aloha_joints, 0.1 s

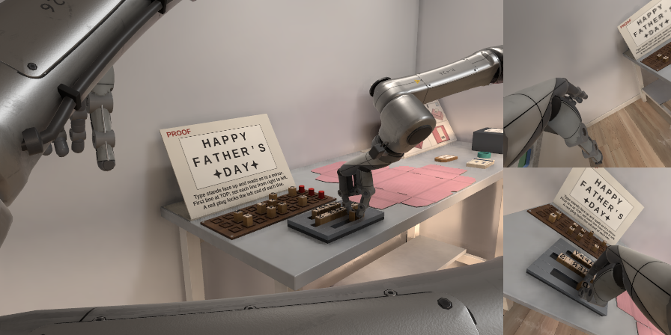R joints 91 70 -89 113 -118 65 -101, 606 -226 41, 1 -1 -100, 99 -12 1, 2, tips 16 38 134, 17 64 135, 7 49 68, -11 47 60. L joints 61 71 -17 122 76 -106 54, 584 335 280, 0 0 -100, -100 0 0, 104, tips 9 10 133, 25 -112 135, 6 -113 135, -11 -113 131. Torso joints 555. Base. Camera 142 495 364, 72 -65 -25, -68 -73 -5
[1.061, 1.235, -0.291, 2.131, 1.326, -1.847, 0.934, 1.00, 0.009, 0.010, 0.133, 0.025, -0.112, 0.135, 0.006, -0.113, 0.135, -0.011, -0.113, 0.131, 1.591, 1.229, -1.553, 1.975, -2.062, 1.139, -1.765, 0.02, 0.016, 0.038, 0.134, 0.017, 0.064, 0.135, 0.007, 0.049, 0.068, -0.011, 0.047, 0.060, 0.555, 0.000, 0.000, 0.000]

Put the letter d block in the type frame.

[1.061, 1.235, -0.292, 2.131, 1.325, -1.847, 0.934, 1.00, 0.009, 0.010, 0.133, 0.025, -0.112, 0.135, 0.006, -0.113, 0.135, -0.011, -0.113, 0.131, 1.584, 1.231, -1.554, 1.998, -2.109, 1.142, -1.730, 0.00, 0.018, 0.054, 0.129, 0.019, 0.049, 0.130, 0.007, 0.049, 0.068, -0.012, 0.046, 0.060, 0.555, 0.000, 0.000, 0.000]
